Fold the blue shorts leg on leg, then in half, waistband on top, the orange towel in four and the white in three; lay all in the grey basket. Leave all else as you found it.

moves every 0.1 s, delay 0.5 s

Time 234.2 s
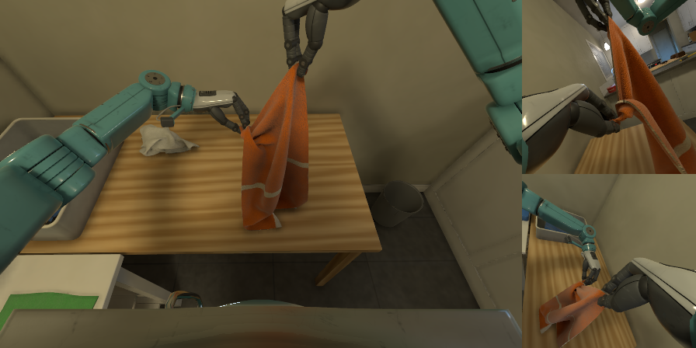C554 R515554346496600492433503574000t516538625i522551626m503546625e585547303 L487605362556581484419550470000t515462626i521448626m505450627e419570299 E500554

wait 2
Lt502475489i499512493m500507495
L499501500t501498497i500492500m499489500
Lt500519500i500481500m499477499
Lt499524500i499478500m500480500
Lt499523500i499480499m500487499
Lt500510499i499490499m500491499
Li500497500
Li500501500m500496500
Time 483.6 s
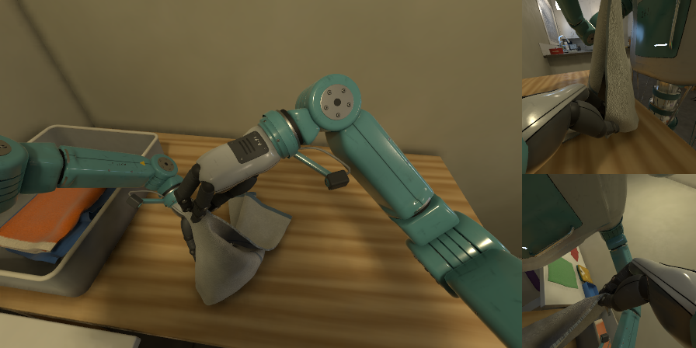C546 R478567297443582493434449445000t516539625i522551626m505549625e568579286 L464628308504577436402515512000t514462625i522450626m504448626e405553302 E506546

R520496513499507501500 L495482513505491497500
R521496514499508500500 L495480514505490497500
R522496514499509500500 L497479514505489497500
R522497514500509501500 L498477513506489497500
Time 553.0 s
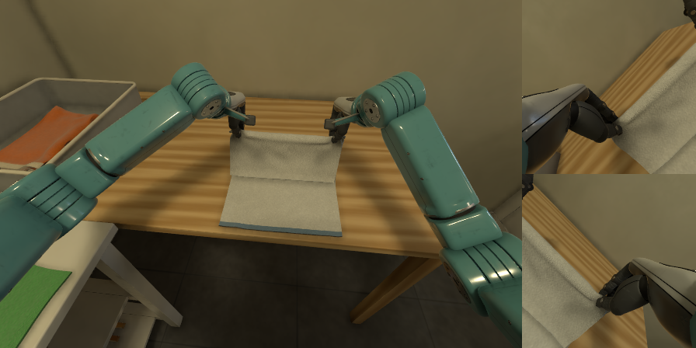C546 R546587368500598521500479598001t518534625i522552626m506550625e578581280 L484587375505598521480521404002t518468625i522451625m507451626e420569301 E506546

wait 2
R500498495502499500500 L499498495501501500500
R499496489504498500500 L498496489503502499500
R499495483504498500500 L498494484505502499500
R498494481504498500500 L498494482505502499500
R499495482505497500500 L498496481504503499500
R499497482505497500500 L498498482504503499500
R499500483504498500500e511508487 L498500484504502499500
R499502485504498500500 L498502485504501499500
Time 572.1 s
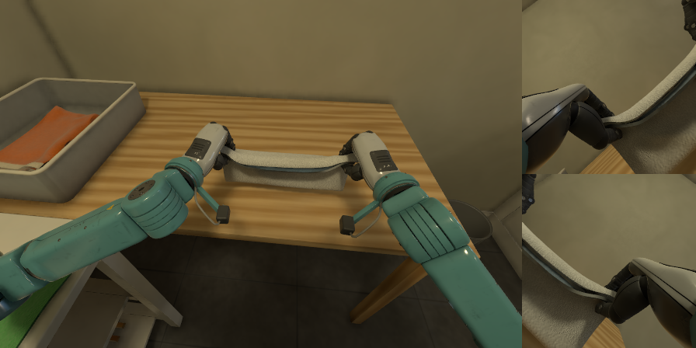C546 R544580343493567574493426567005t516525623i521545624m504545625e593602245 L482580350523567570479574436004t515474623i521456623m505455624e398587277 E506546

R502476514498502500500t501521494i498486493m499493496 L501475514499498501500e508482516
R502478513t501520494i498487493m498494496 L501478512498498500500
R501480511499501499500t501516496i498489495m499495497 L501480511498498500500
R501484508499502499500t501519495i498488494m500494496 L501484509
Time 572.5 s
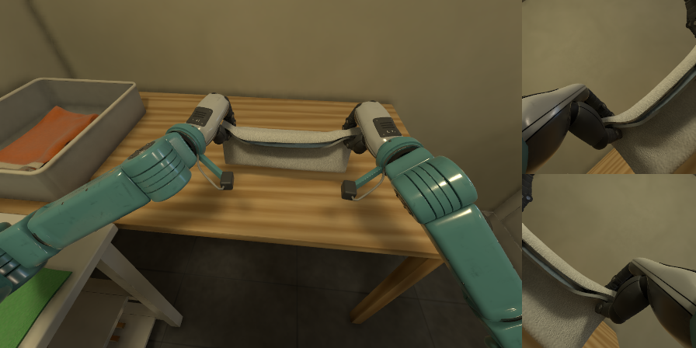C546 R544569351495569572495428569005t516525623i521545624m506545625e591597258 L482569357521569570481573434004t515474623i520456623m505455624e403582285 E506546

R501487506498502500500t501517496m502495497 L501487506499499501500
R500492503t500510498i498494497m500497498 L500493503
Rt500511498i498493497
Rt500509498i499494497
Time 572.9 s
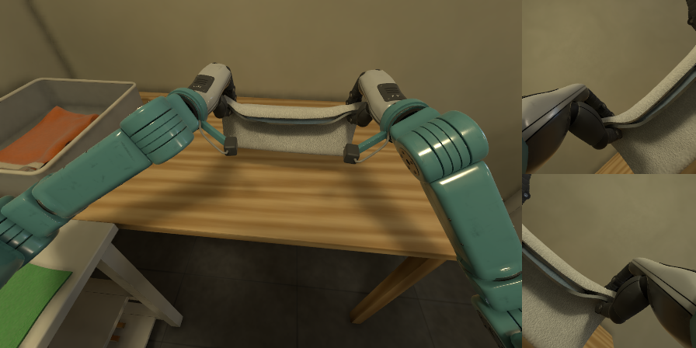C546 R545559357496571571497429571005t516525623i521544624m505545625e589591268 L483559363519571568482571432003t515474623i520456623m505455624e406575292 E506546

hold
hold
hold
hold
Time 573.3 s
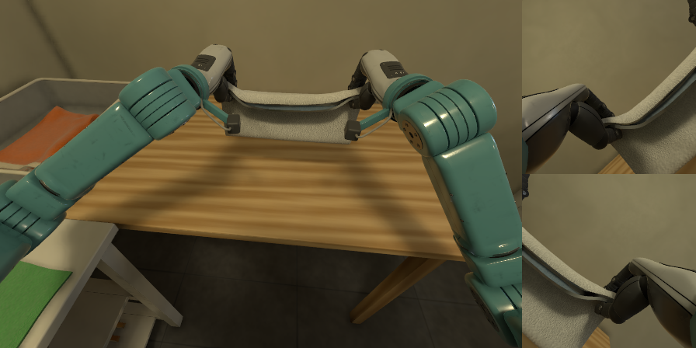C546 R545554359498572569498431572006t516524624i521544624m505545625e587586273 L483554366517572567482569430003t515474623i520456623m505455624e409571295 E506546

hold
hold
hold
hold
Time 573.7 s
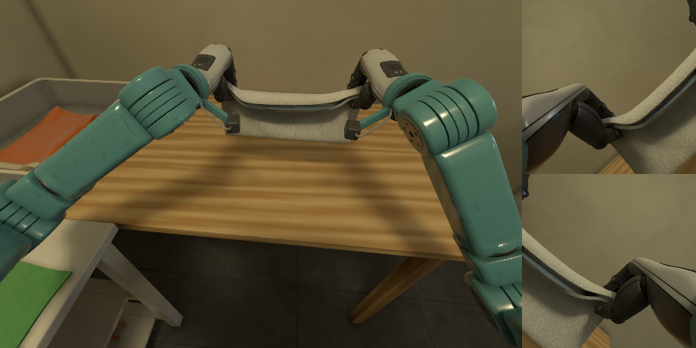C546 R545554359498572569498431572006t516524624i522545624m504545624e587586273 L483554366517572567482569430003t515474623i520456623m505455624e409571295 E506546

hold
hold
hold
hold
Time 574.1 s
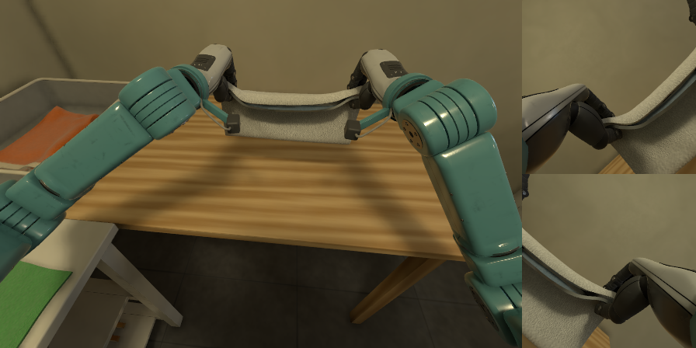C546 R545554359498572569498431572006t516524624i522545624m504545624e587586273 L483554366517572567482570430003t515474623i520456623m505455624e409571295 E506546

hold
hold
hold
B501500504
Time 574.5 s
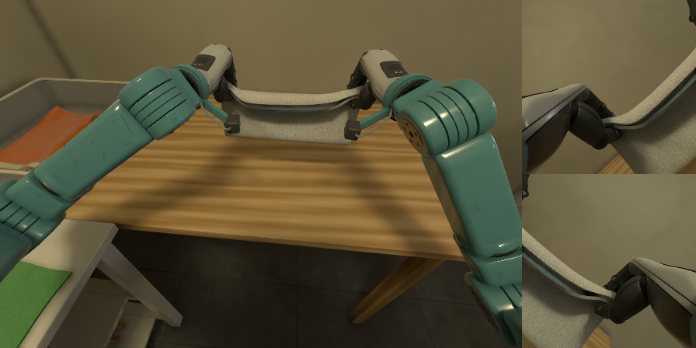C546 R545554359498572569498431572006t516524624i522545624m504545624e587586273 L483554366517572567482570430003t515474623i520456623m505455624e409571295 E506546

B504500511
B508499519
B512499528
B515499536
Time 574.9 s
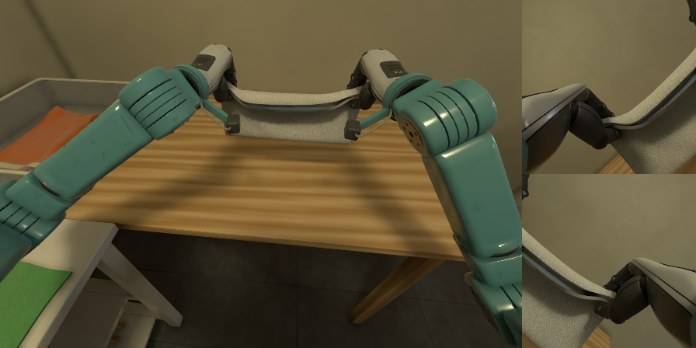C546 R545554359498572569498431572006t516524624i522545624m504545624e587586273 L483554366517572567482570430003t515474623i520456623m505455624e409571295 E506546

B518500543
B521500550
B523499557
B525499563
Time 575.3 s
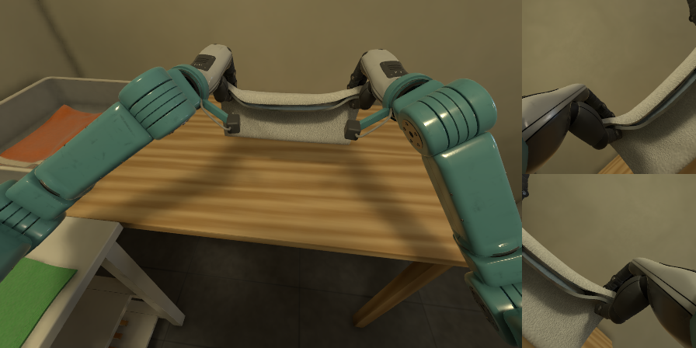C546 R545554359498572569498431572006t516524624i522545624m504545624e587586273 L483554366517572567482570430003t515474623i520456623m505455624e409571296 E506546

B527500568
B530500572
B531500575
B532500578
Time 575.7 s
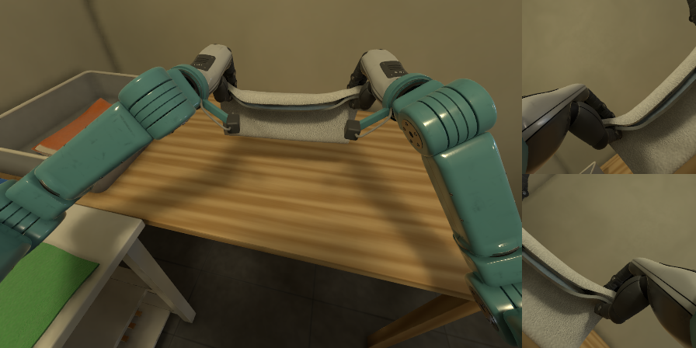C546 R545554359498572569498431572006t516524624i522545624m504545624e587586273 L483554366517572567482570430003t515474623i520456623m505455624e409571296 E506546

Rt499510498 B532500580
B533500581
B533500581
Rt499511498 B533500580
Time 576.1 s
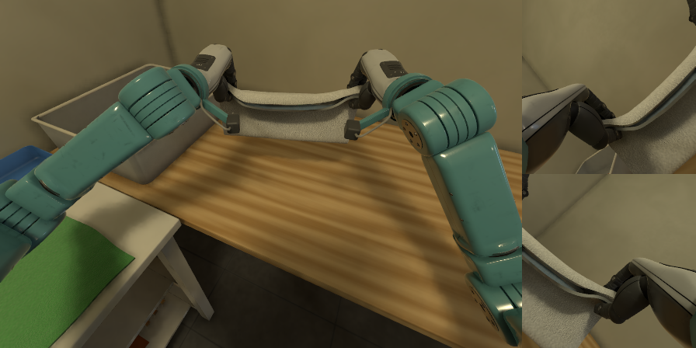C546 R545554359498572569498431572006t517524624i522545624m504545624e587586273 L483554366517572567482570430003t515474623i520456623m505455624e409571295 E506546

Rt499510498 B532500579
Rt499513497i497492496m501496498 B531500576
Rt498510498i498494497m501497499 B529500573
Rt499513497i498492496m500496498 B527499568
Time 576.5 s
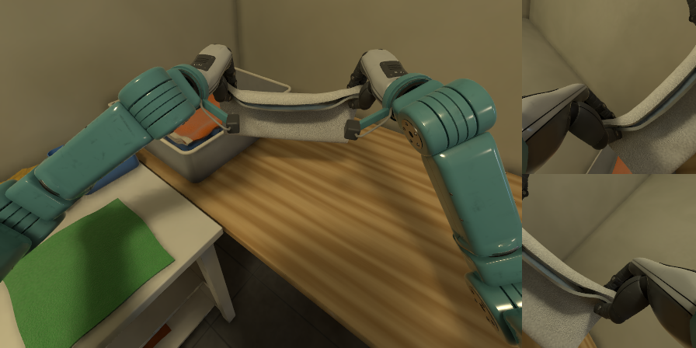C546 R545554359498572569498431572006t517523624i522545624m504545624e587586273 L483554366517572567482570430003t514474623i520456623m505455624e409571295 E506546

Rt499516496i499489495 B526499563
Rt499518495i498488494m500495497 B524499558
Rt499521494i498486493m501494497 B521500551
Rt499515496i498491495m501497498 B518500544
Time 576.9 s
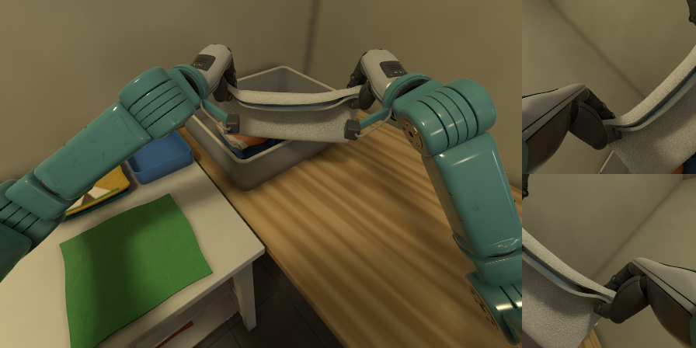C546 R545554359498572569498431572006t518524624i522545624m504545624e587586273 L483554366517572567482569430003t514474623i520457623m505455625e409571295 E506546

B515500537
B512499529
Rt498511498i499492497m501498499 B508499521
Rt498509498i500493497 B505499513
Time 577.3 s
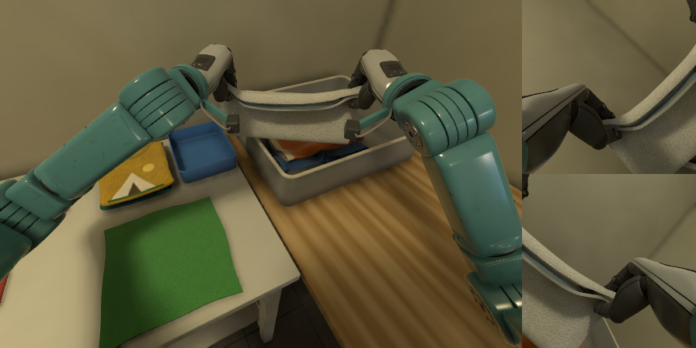C546 R545554359498572569498431572005t518524624i521544624m503544624e587586273 L483554366517572567482569430003t514474623i520457623m505455625e409571295 E506546

L500499499
hold
hold
hold
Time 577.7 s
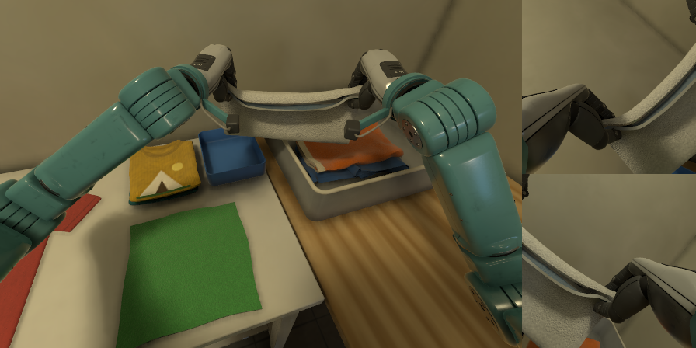C546 R545554359498572569498431572005t518525624i520545624m504544624e586586273 L483554366517572567482569430003t514474623i520457623m505455625e409571295 E506546

hold
hold
hold
hold
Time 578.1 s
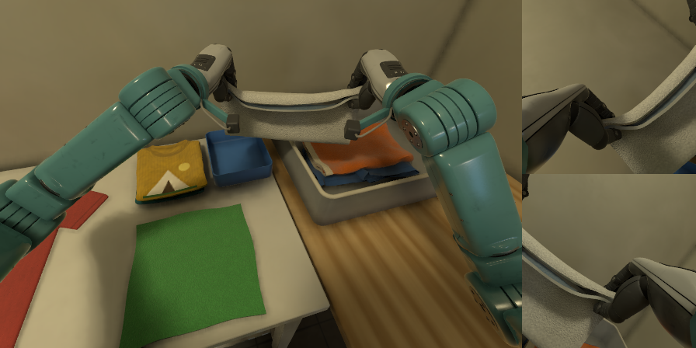C546 R545554359498572569498431572006t519524624i522545624m504544624e587586273 L483554366517572567482569430003t514474623i520457623m505455625e409571295 E506546

hold
hold
hold
E497499
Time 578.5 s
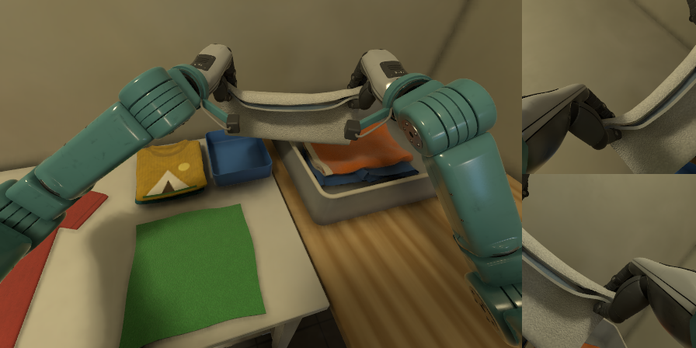C546 R545554359498572569498431572006t519524624i522545624m504544624e587586273 L483554366517572567482569430003t514474623i520457623m505455625e409571295 E506546

E482493
E463485
E452481
E461485
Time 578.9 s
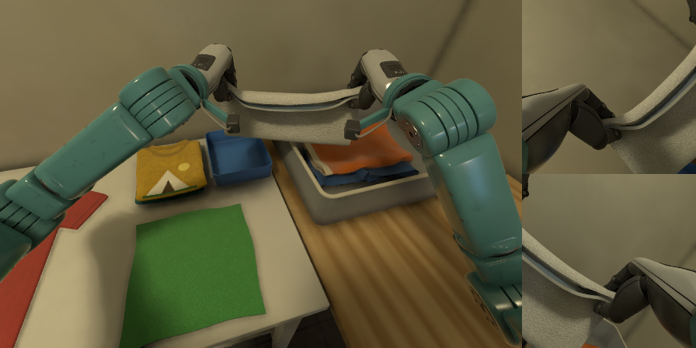C546 R545554359498572569498431572006t519524624i522545624m504544624e587586273 L483554366517572567482570430003t514474623i520457623m505455625e409571295 E506546

hold
hold
hold
hold
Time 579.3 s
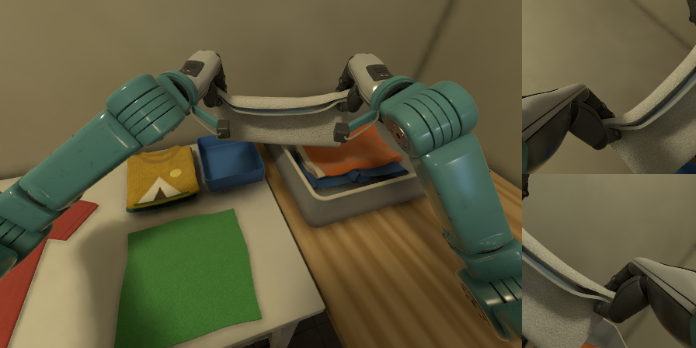C544 R537554362493572569493431572006t519524624i522545624m504544624e584587278 L475555365513572568486570429003t514474623i520457623m505455625e405572289 E502544

hold
hold
R506500506 L506500503
R512500513 L512500507
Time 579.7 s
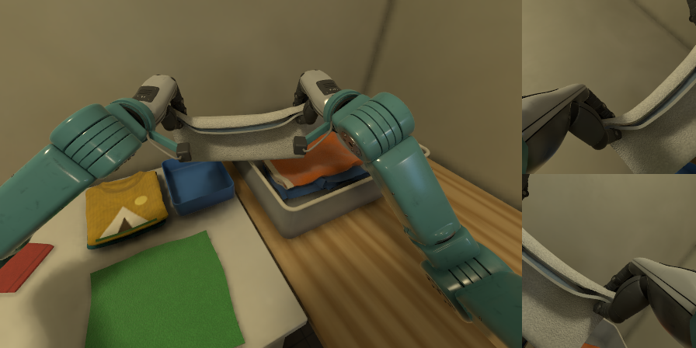C541 R519556365484572568484431570006t519524624i522545624m504544624e577588288 L457556360503572569496569428003t514474623i520457623m505455625e398573276 E495541

R517500518501500500500 L517500510
R518500519 L519500512501500500500
R520500521501501500500 L521500513
R521501524 L523501514
R522501526 L524501514
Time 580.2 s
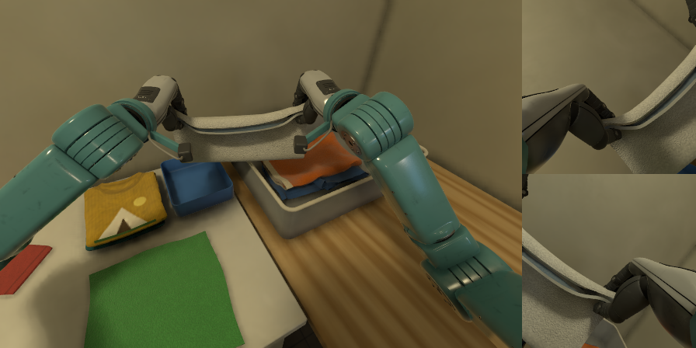C541 R520556367484572567484431570006t519524624i522545624m504544624e577588289 L458556360503572569496570428003t514474623i520457623m505455625e399573276 E494541

R523501526 L525501515501500500500
R524500526501500501500 L525501516e522495511
R524501527 L525501516e523493511
R524501528501501500500 L526500516e524494510
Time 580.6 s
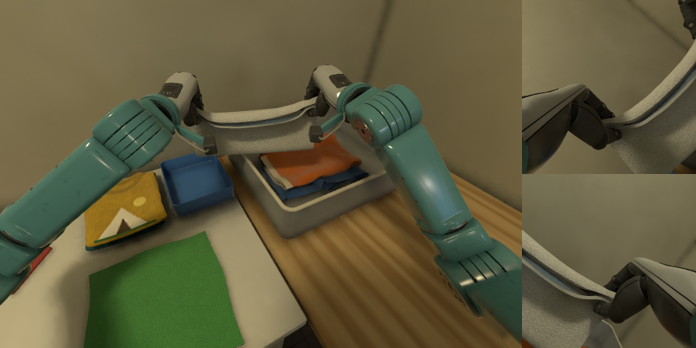C541 R528556376485571568484430570006t519524624i522545624m504544624e581586289 L466556366503571570496570429003t514474623i520457623m505455625e406573281 E494541

R523501528t498511498i498492497 L526501516501500500500e525495508
R522502527t498510498i498493497 L525501516
R521501525501500500500t498511498 L523501516
R520501524t498515497i498491496m501496498 L522501515
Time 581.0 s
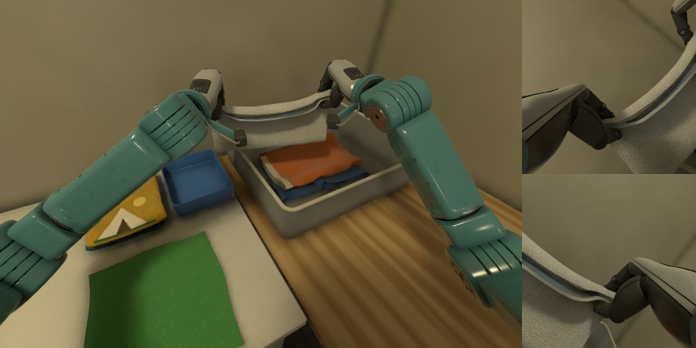C541 R538556387484571569485430569006t519524624i522545624m504544624e585582290 L477556372503571571496571429003t514474623i520457623m505455625e417572286 E494541

R518502523501501500500t498513497i499492496m501497498 L520502514501500499500
R516502521t498512497i498493497m500497498 L517502513
R513502519t498510498i497495498 L515502512501501500500
R511504517501501500500 L513504511e511490504
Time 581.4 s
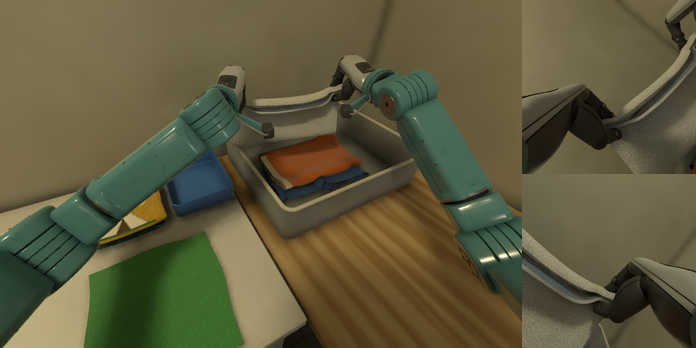C541 R547557399485571569485429569006t518523624i521544623m504544624e587577292 L488557379503570571496571430003t514474623i520457623m505455625e427569290 E494541

R510507516t498511498i499493497 L511507511501500500500e507487504
R509511516501501500500t498510498m501498499 L510511511e507488503
R510513516502501500500 L510514511501501500500e508490502
R509516516 L510517511e509492502
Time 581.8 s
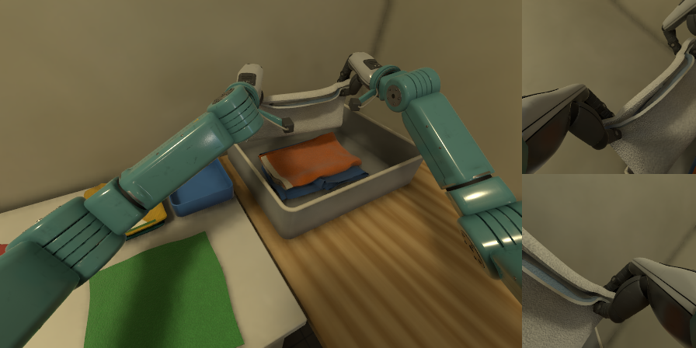C541 R555558408485570570486428568006t518524624i521545624m504545624e586572295 L496557385504570572497572430003t514474623i520457623m505455625e437567292 E494541

R508518515501501500500 L509517510501501499500e510493501
R507517513501501500500t499513497i499492496m500496498 L507518509e509495500
R506516511501501500500t498511497i499493497m500497498 L505516508501500500500e509495500
R505514509501501500500 L504514506501500500500e508497500
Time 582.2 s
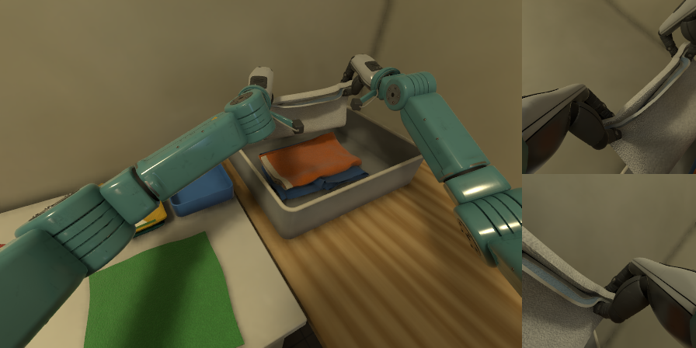C541 R559561415486569571487428568006t518523624i521544623m504545624e585568298 L502561390504569572496573431003t514474623i520457623m505455625e442562293 E494541

R504511507501501500500 L502511505501501500500e505498500
R502505503501501500500t499514497i500491496m500496498 L501507502
Rt499518496i500489495m500495497
Rt500520495i499488494
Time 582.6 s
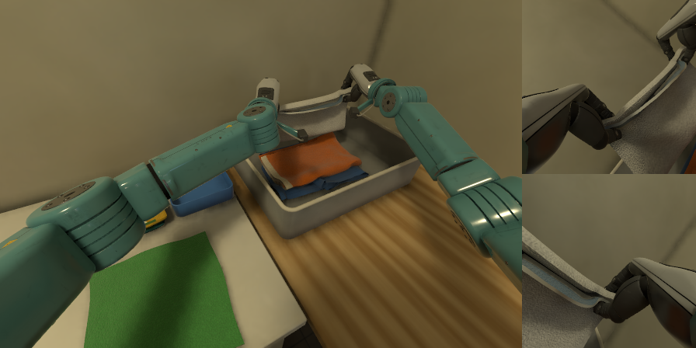C541 R562568421486568572488426567006t518524624i520545624m505545624e582565300 L506568394505568573496574432003t514474623i520456623m505455625e446559293 E494541

Rt500523493i499486492m501494496
Rt500525492i499484492m501493496
hold
L498500500
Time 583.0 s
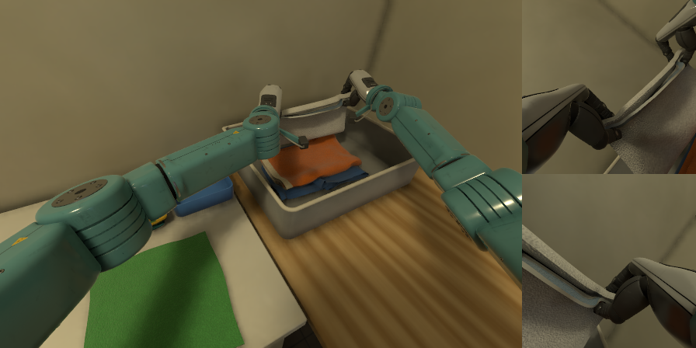C541 R563572423487567573489426566006t518523624i519544623m504544624e579563301 L507572396505567574495574433003t514474623i520456623m505455625e449558293 E494541

Ri498485492
hold
hold
hold
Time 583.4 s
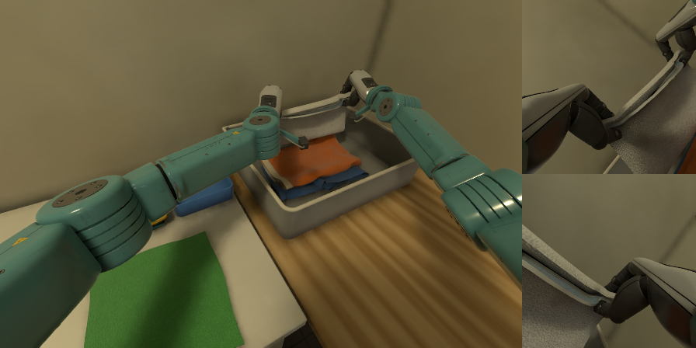C541 R563572423487567573489426566005t518524624i521544623m505544624e579563301 L507572396505567574495574433003t514474623i520456623m505455625e449558293 E494541

R499502501 L498503501
R498505503501501500500 L497505502e499498501
R497507504501502500500 L497508503501500500500e499498501
R497508503 L497508503e500499500
R498509502501502500500 L497510501
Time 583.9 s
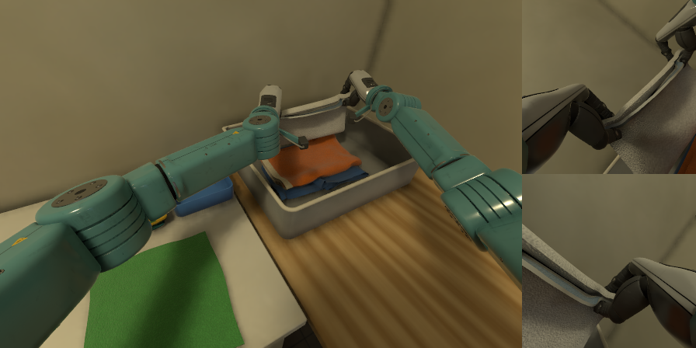C541 R563572423487567573489426566005t518524624i521544623m507544624e579563301 L507572396505567574495574433003t514474623i520456623m505455625e449558293 E494541

R499510501 L498510500
R499511499499499500500t499518495i498489494m498496497 L499512498499499500500
R502511497498497499500t499519495i498488494m498495497 L501512496
R505512494498495499500t500522494i498486493m499494496 L503512494498499500500
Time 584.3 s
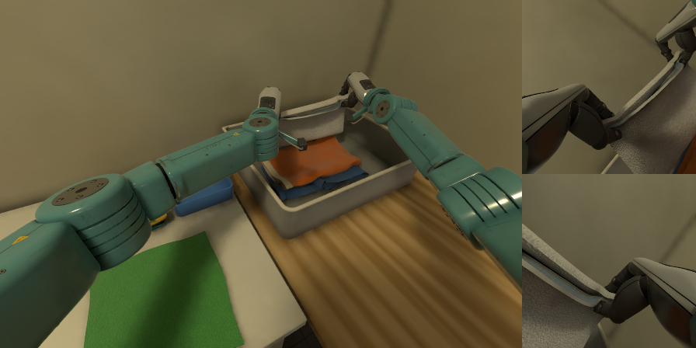C541 R562574424488566574490425565005t518524624i521544623m507544624e577563302 L506574397505566575495575434003t514474623i520456623m505455625e450558293 E494541

R506513492498495500500t500525492i497484491m500493495e510505496 L504512492497499500500e501504499
R506514492496495499500e507501495 L505513492496498500500
R505508489496494499500m499493496e508499495 L505509489496498500500
R507514488494494498500e511505495 L505514488494499500500
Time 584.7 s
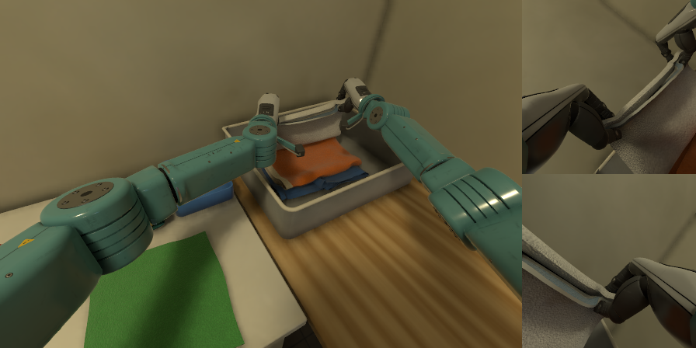C541 R562578425489566574490425565005t518524624i521544624m506544624e576563302 L506578397505566575495575434003t514474623i520456623m505455625e450559293 E494541

R507514490494494499500e512504495 L505514490494499500500e500500500
R507513488495494499500 L506513489494498500500e502497500
R507511487495494498500 L507511487494498500500e503498500
R507513487494494498500 L506512487493498500500
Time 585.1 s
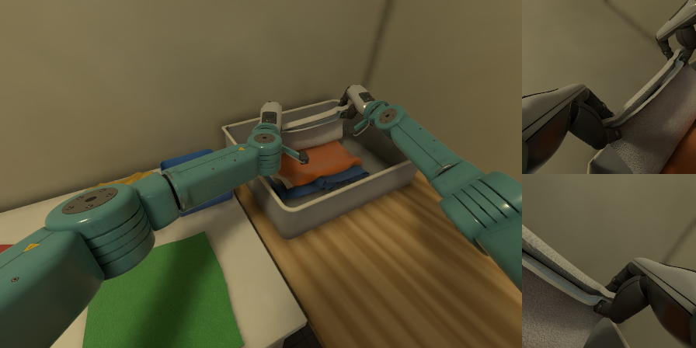C541 R563583422485569571486427567005t518524624i521544623m505544624e580564300 L507583394504569572497572431003t514474623i520456623m505455625e451561292 E494541

R507514487493495497500 L505514488493498501500
R508514486493495497500 L507514487493499501500
R508513486493495497500 L507513486493499500500
R507513487493495497500 L507512487493498500500
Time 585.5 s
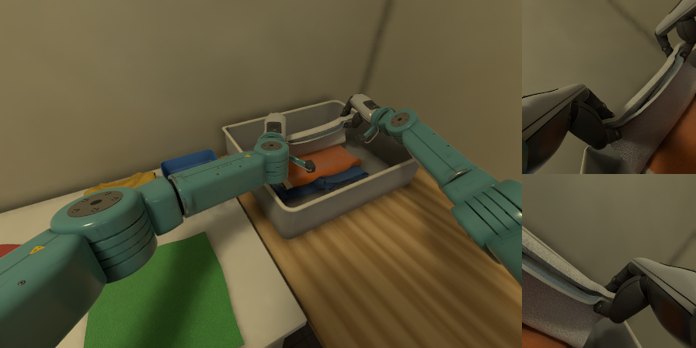C541 R566589417480574564478433571004t518524624i521544623m505543624e584566298 L510589389502575567498567426003t514474623i520457623m505455624e452562292 E494541

R508512487493495497500 L507512488493498500500
R508511487493495497500 L507512487492498500500
R507511486494496497500i498485492 L506511487493499500500
R507510486494497497500 L506509487494499500500
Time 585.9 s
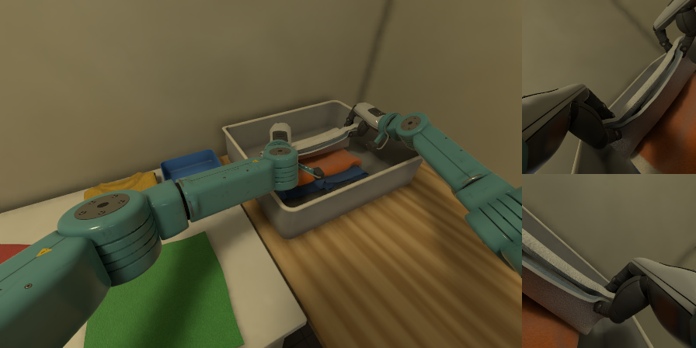C541 R569594411479581555471441575004t519524624i521544623m505543624e589567296 L513594383500581559500559419003t514474623i520457623m505455624e453563291 E494541

R507510487494497497500 L506509487493498500500
R507507490494496497500 L506507489493498500500e505496499
R505505492494496497500 L504505492494499500500e504493501
R503502495 L501502496496499500500
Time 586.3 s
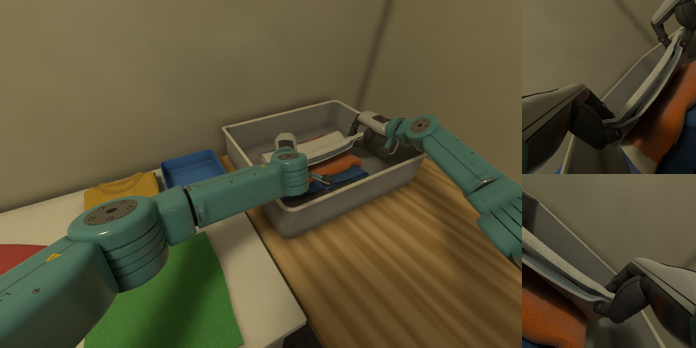C541 R571600405479586546463449578004t519524624i521544623m505543624e592567294 L516600377499586550502550414004t514474623i520457623m505455624e456565290 E494541

hold
L499500500
hold
hold
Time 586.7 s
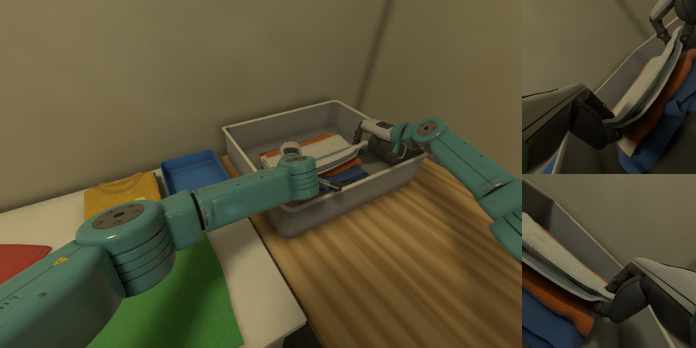C541 R574604400480590538458457580004t519524624i520543623m505543623e595567293 L518604372498591542504542409004t514475623i520457623m505455624e458565290 E494541

R501502499499500499500 L500502500
R502504498498501499500 L500504499499500500500
R502506497 L500506498498500500500
R502507496498500499500 L500506497498500500500
R503506497 L501505497498500500500
